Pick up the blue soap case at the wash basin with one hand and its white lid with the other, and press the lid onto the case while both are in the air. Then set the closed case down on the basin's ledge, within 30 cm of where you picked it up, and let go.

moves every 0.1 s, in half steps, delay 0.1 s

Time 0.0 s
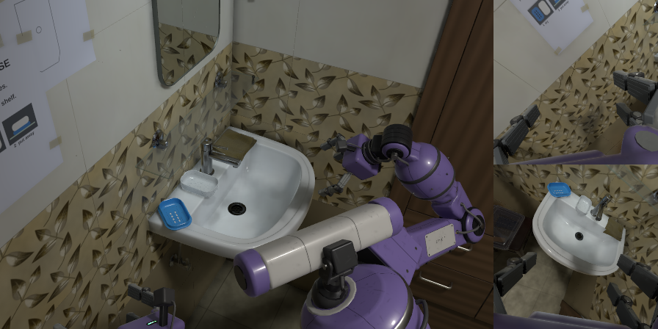C540 R564721504446575537525472593128e655736472 L445680362422529556563544564128e498703253

hold
R500496500 L500496500
R500486500e502488501 L501486498e488500505
R501474498e503474499 L503472499e480492508
R500462500e504464502 L502460501e482476509
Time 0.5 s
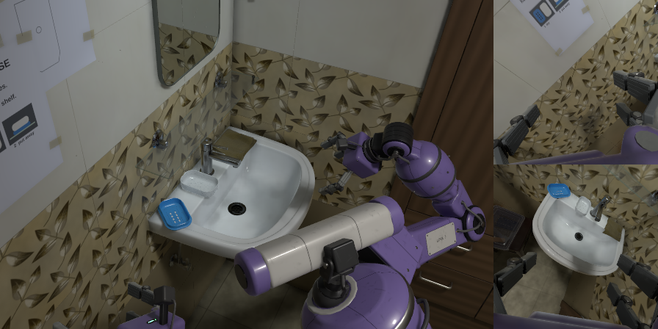C540 R564718504446575538525472593128e655734473 L446678361422529556563544564128e497703254

R500454500500500500500e502456505 L500452500500500500500e485466508
R500444500e502448510 L500444500e484460509
R500446500e500450509 L502446501e489458508
R500454500500500500500e502458505 L500454500e496460503
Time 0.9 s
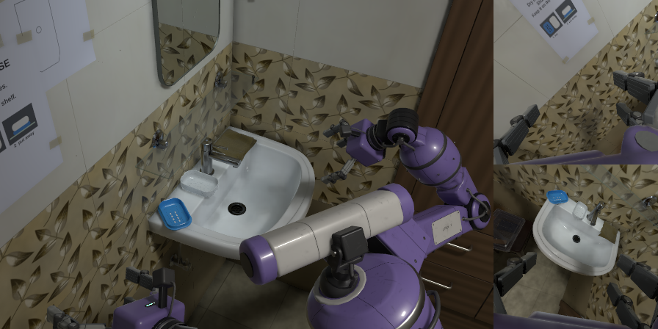C540 R564709503445575538525472593128e656724474 L446668362423529556563544564128e493697256

R500458500e501462503 L501458498e499462502
R500458500e500462504 L503458499e500462500
R500456500e500460504 L502454501501500503500e500458500
R500452500502500501500e501458507 L500452500e500456500
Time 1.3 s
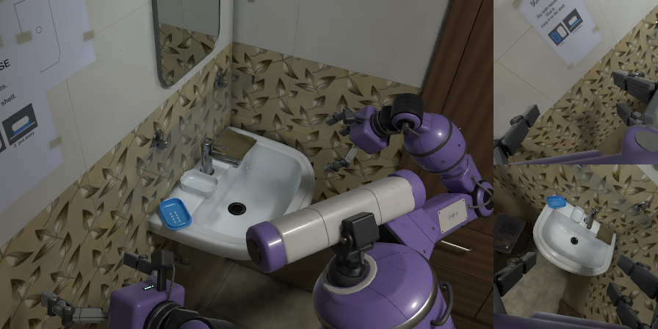C540 R564698503445575537525472593128e656715476 L446657361422528556563544564128e493687257

R500454500e501458507 L501454498e502456501
R500458500e501460507 L501458498e502458501
R500458500e500460509 L500460500e503456499
R500458500e500460509 L497460501e505454498
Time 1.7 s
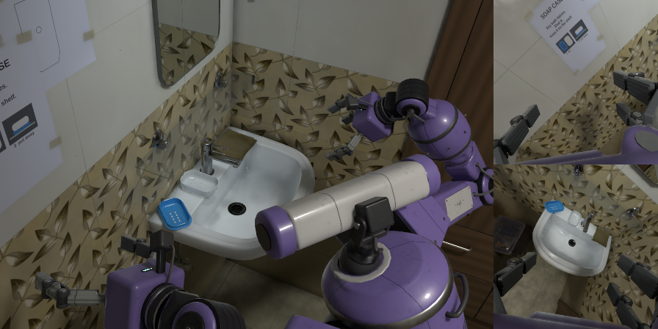C540 R565688503445574538525471592128e655706477 L446647361422528556562544564128e493678257

R500466500e499462506 L497466501e506458497
R500478500498500499500e500472504 L497478501499500497500e505468496
R497490501e496488507 L496494503e496486500
Re494498506 L496504503e492502502
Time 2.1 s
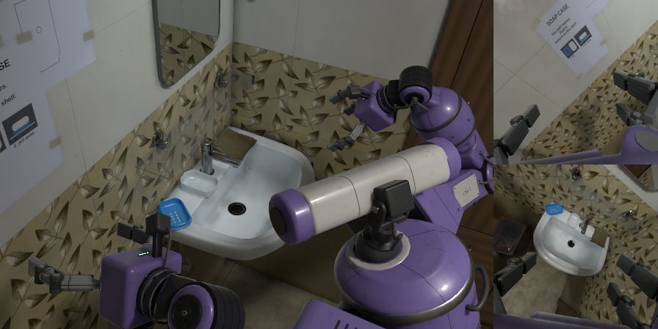C540 R564682503445575538525472593128e655698479 L446640361422528556563544564128e494669256

R499500502501500498500
hold
hold
R499500502499502502460 L502498501500502500478
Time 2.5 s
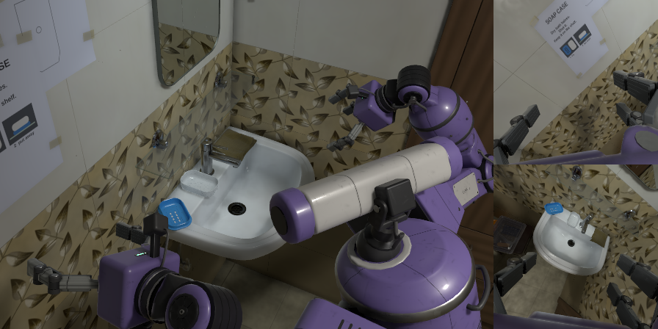C540 R564682504446575538525471593128e655697480 L445641362422529556563544564128e493670256

R487518511494508508460 L503510504502508496500
R474538523485514515460 L501524507505514491500
R463558535478522520500 L501536512509520487500
R454570544473528526460 L503542515510526485500
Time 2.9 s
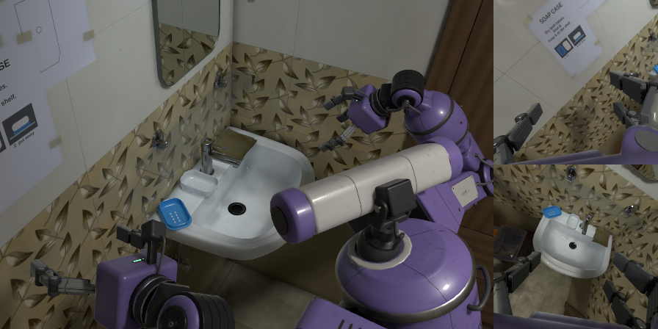C540 R561686506444574536531478592118e655701478 L446644363427530561568541561121e493674256

R445580548469534529460 L505548521513530484500
R441584548465536527460 L506550523513532484500
R434586547464536526460 L505554525513532484500
R433586546462538525460 L504554527513532484500
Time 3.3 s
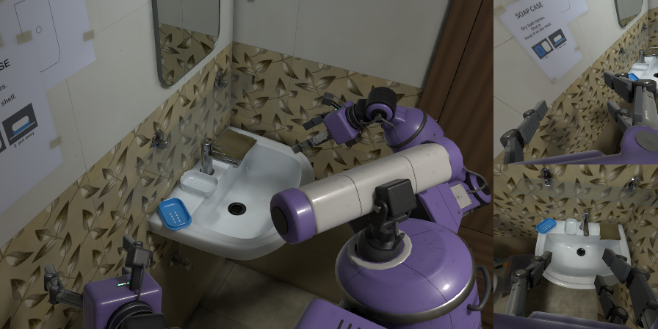C540 R548705517438571533556512582084e651711477 L447656367448532580585525546106e494689256

R429584544460540524460 L506556532513532484500
R427584540461540522470 L505554534513530484500
R425584539460542520500 L505556537512530486500
R422582536458542516500e423554521 L504556539511530488500
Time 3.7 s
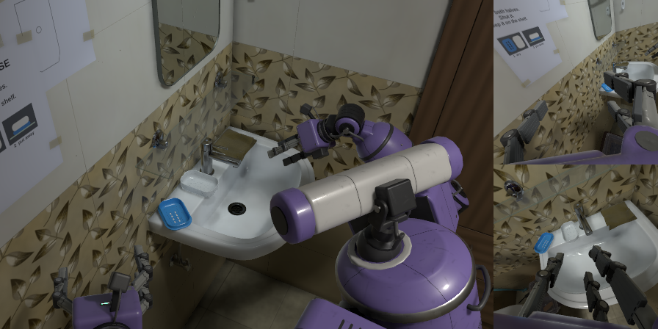C540 R534722526435570530571540559047e641722479 L447666374469528591595512528106e495703260

R419580534457544513500 L504556540511530488500
R415578532457546513500 L503556542510528489500
R413576527458546512500 L503558545510528489500
R413574524460546508500 L504556548509528491500
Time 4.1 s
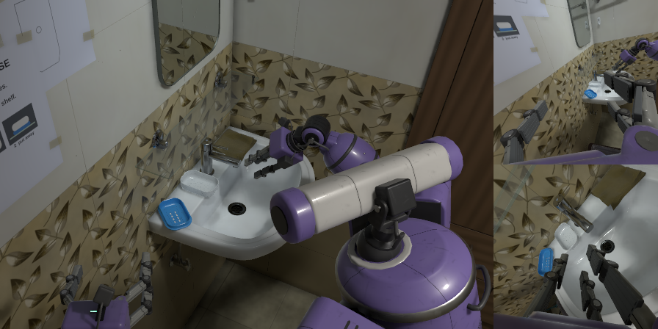C540 R515742534438573527578562511030e624733484 L448681384495521598600501504106e492716268

R416570521463544505500 L504550548508526493500
R423562518469540504500 L504544540507522495500
R441554514478528502500 L503528524504512497500
R460542511490514502500 L502512510501504498500
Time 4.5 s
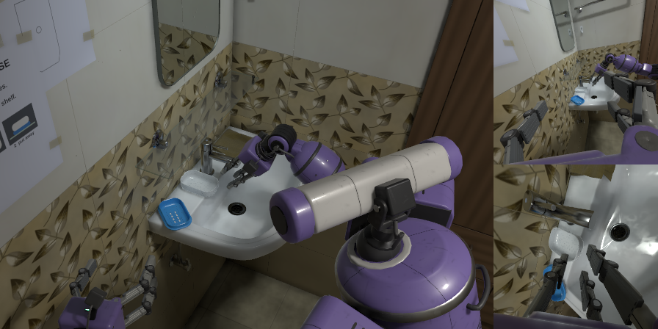C540 R497756538443578526573562472030e602741485 L449691393515514598599496486106e488727279

R483522507 L504502502500502500500
hold
R500500500 L500500500
hold
R498502499 L498500499
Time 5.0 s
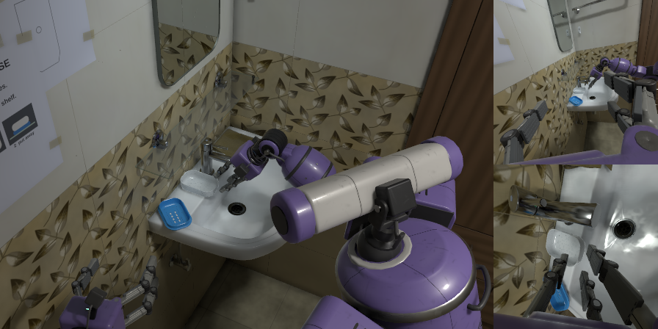C540 R494761539444579526572562468030e597743485 L449692394516514598599496485106e488728281

R495514502
R492530502
R489538503
R486536504
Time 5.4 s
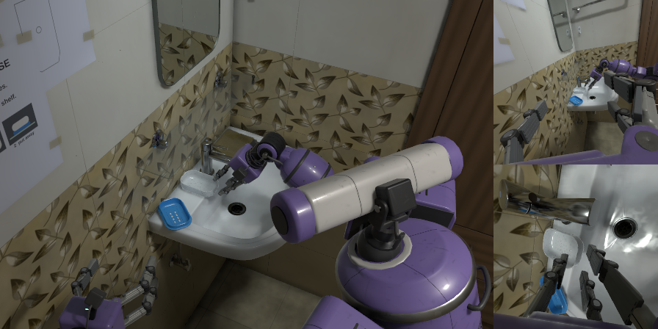C540 R493764539444579526572562468030e596744484 L449692394516514598599496485106e488728281

R486530504
R491522504
R495512502
hold
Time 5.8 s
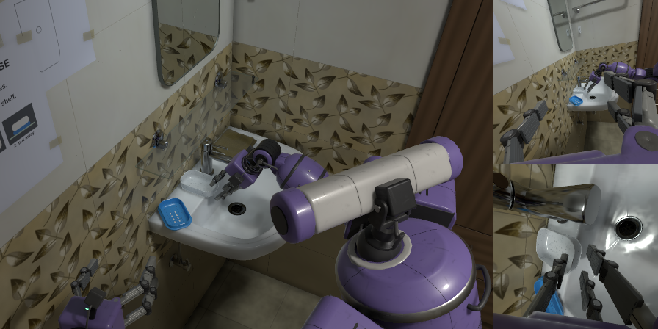C540 R490771540444579526572562468030e594745482 L449692394516514598599496485106e488728281

hold
R502500501
hold
hold
R500500500500500500470
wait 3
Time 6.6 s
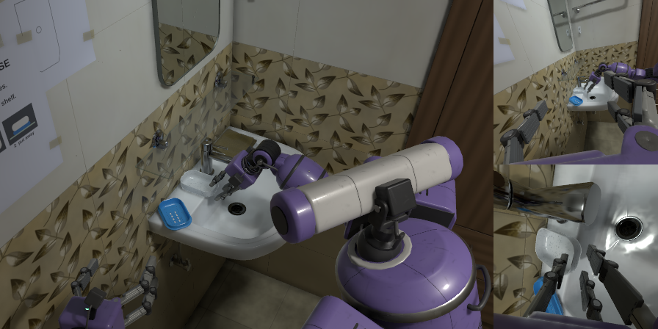C540 R490771540444579526572562468031e594746482 L449692394516514598599496485106e488728281

hold
hold
hold
hold
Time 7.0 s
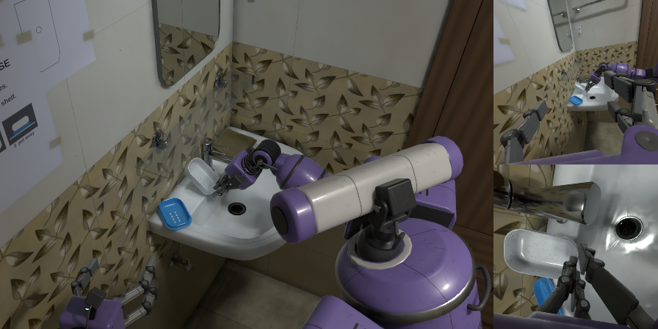C540 R490771540444579526572562468000e594746482 L449692394516514598599496485106e488728281

hold
hold
R505484498
R511468492 L501502503
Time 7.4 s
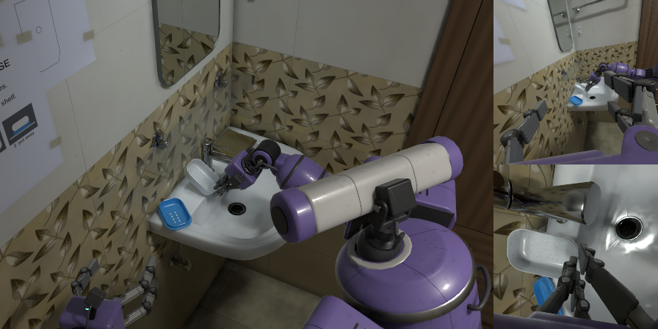C540 R490771540444579526572562468000e594746482 L449692394516514598599496485106e488728281

R512458477498494499500 L502510510503504499500
R510456455496486500500e513494505 L504522522504512497500
R502462428496472500500 L504542543506522494500
R492470403494462499500 L504560561509528491500
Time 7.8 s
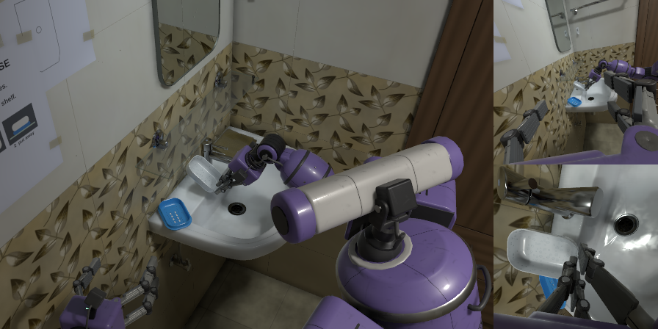C540 R492763535443579523573561471000e597744483 L449694396520513597598496481106e487730284

R488474390494456499500 L506568569509532491500
R487470384493454501500 L510570571509534491500
R488466385492452502500 L513568570509532491500
R488464385492452502500e491498504 L514570571508530493500
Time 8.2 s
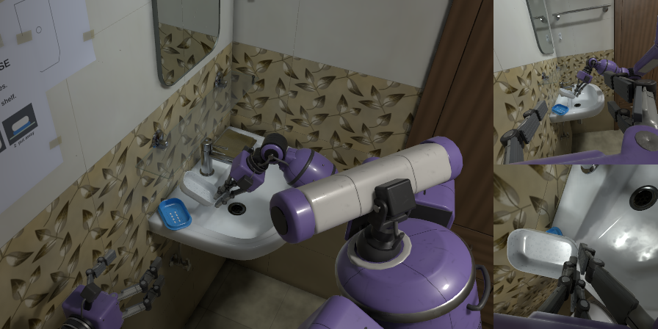C540 R491756512440580502579560492000e600743484 L451708410543504590590492457106e482739303

R487462387493454505500e483500502 L517568570508530493500
R487460387492454507500e480502503 L519570571506530492500
R489456388492454511500 L522568570506528492500
R490452391491454513500 L524566569506528494500
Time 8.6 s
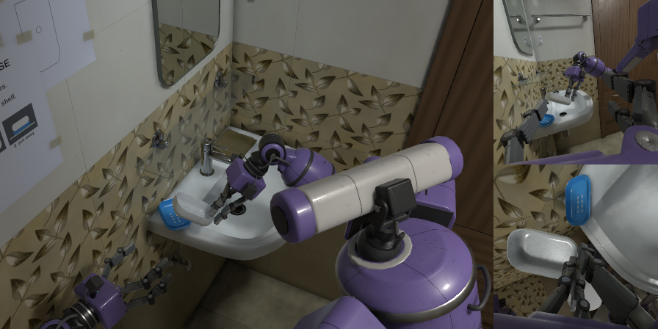C540 R489748488441577478576563516000e597742485 L454724426563494577577491436106e478742324

R490452400492458511500 L524562565505524496500
R489458413492464511500 L525554561505520496500
R492472442494476508500 L529534547502514496500
R496484469495488504500 L532514537
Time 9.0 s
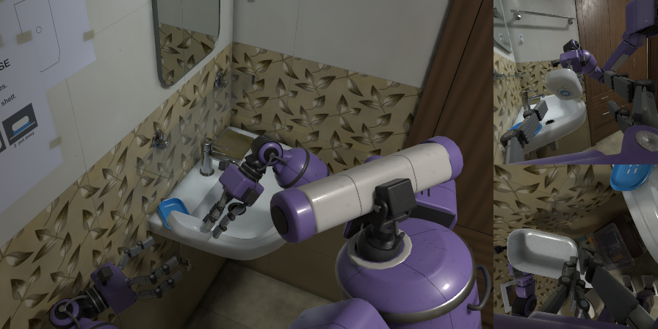C540 R487740469444572458565569532000e591742486 L459736439576488564564491423106e476739346

R500494487498494504500 L521502520
R500498496e497508494
L498500499500500500500
hold
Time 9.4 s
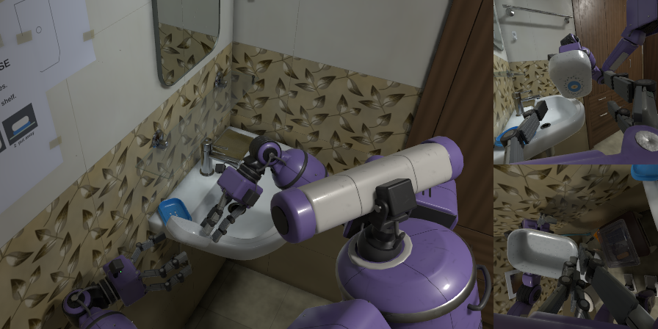C540 R487737462446569452559572536000e589743486 L464739445578486561560491420106e477740350

hold
L510494507498500499500
L519488515
L522486518498498499500
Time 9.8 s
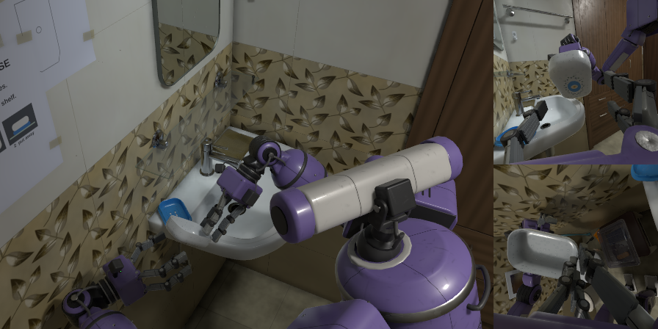C540 R487737463446569452559572536000e589743486 L465738446578486560560490420106e477740351

L521486516
L518488514
L514490512
L508494506
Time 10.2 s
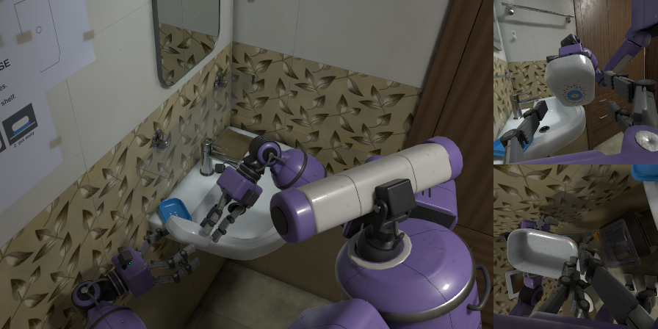C540 R487737462446569452559572536000e589743486 L469735450578487561560490421106e479742351

hold
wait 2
L500500500500500500460
L500500500500500500460
L500500500500500500460
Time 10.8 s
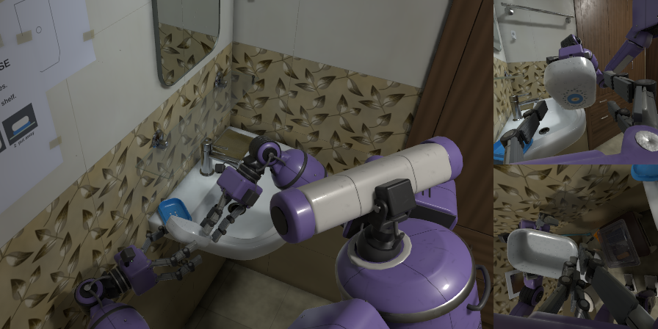C540 R487737463446569452559572536000e589743486 L470735450578486561560490421106e479742351

hold
L500500500500500500460
L500500500500500500469
hold
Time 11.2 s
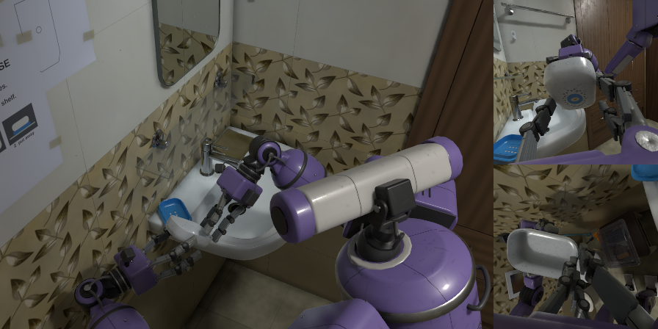C540 R487737463446569452559572536000e589743486 L470735450578486561560490421077e479742351

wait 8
R500500500500500500516
hold
hold
hold
hold
hold
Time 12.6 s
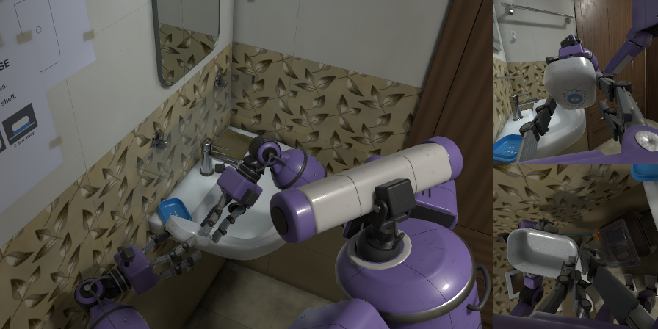C540 R487737463446569452559572536011e589743486 L470735450578486561560490421076e479742351

hold
hold
R504494505 L498502499
R514482512 L495506497
R515478524498508495500 L492512494500500504500
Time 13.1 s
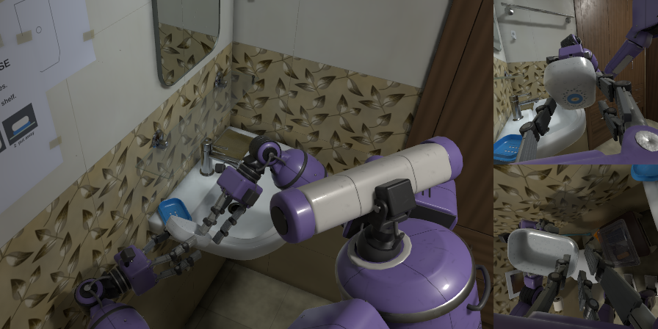C540 R487736463446569452559572536022e589743486 L470735450578486561560490421076e479742351

R506482535498522483500 L489516490501498516500
R490498540496536473500 L488520489501496528500
R471516541496550464500 L489522490501494537500
R462532541498562461500e451480519 L491522491501494541500
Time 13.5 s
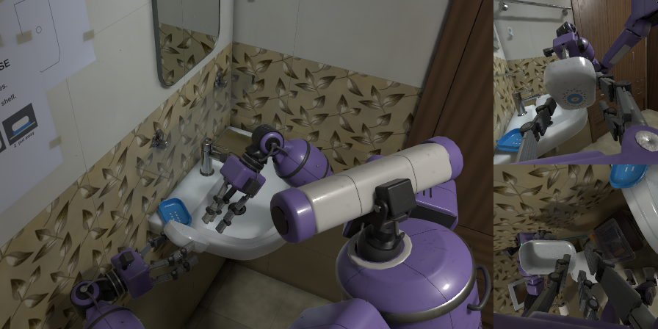C540 R488733469446573457569567528022e588738490 L468737449578492562562495422076e478741348

R461534540503566465500e444486511 L489520492502496544500
R462536537504568471500e456474520 L489520492502500544500
R463536535509570475500e459468521 L489520490500500543500
R466538534512572481500e458470519 L491520491499502540500e490490481
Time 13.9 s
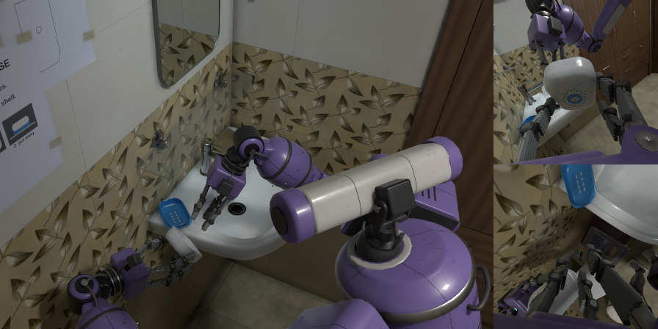C540 R480739477453586480589546491022e577733495 L466742447574516565563516424076e474738343

R468540531514572487500e456478511 L491520491499504540500e490490485
R471542530516570491500 L489520492499504540500
R473540526520568497500 L489516492500506538500
R474542523522566501500 L491518491498508538500
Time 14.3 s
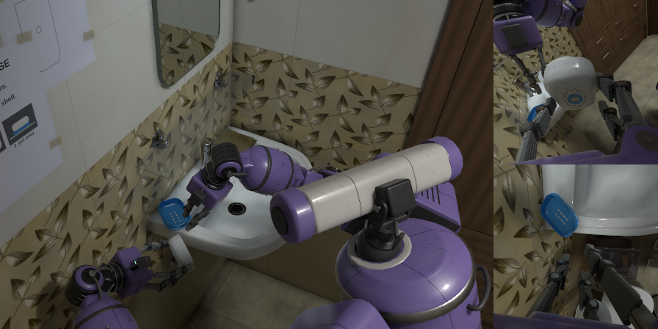C540 R473748485463592511577537448022e567729496 L464747445567539563554534423076e472736338

R476542519522562505500 L492514494498506533500
R481542519520548506500 L494510494498504526500
R484546521512528504500 L497506496499504515500
R490536519505512503500 L498504499499502506500
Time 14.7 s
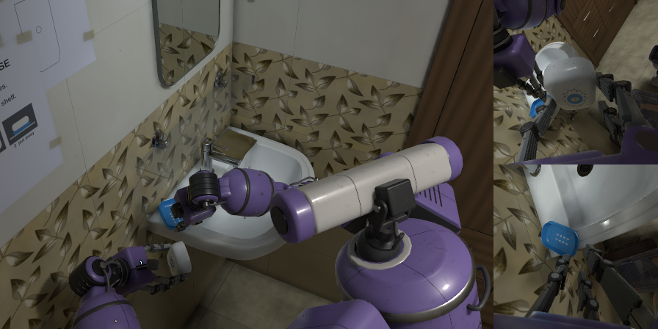C540 R468757490475588541546548425022e557734489 L462750443557557560539545420076e469733336

R497518510
R500504500
R499500497500500500500
hold
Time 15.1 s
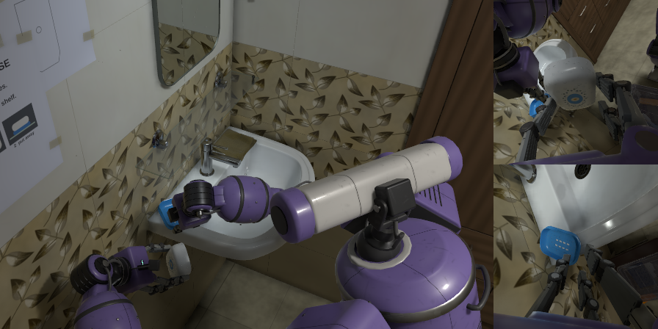C540 R466763493477586546538552423022e557736488 L462751443555560559536546419076e469733335

L500500500
R500508504
R496520512
R496530516
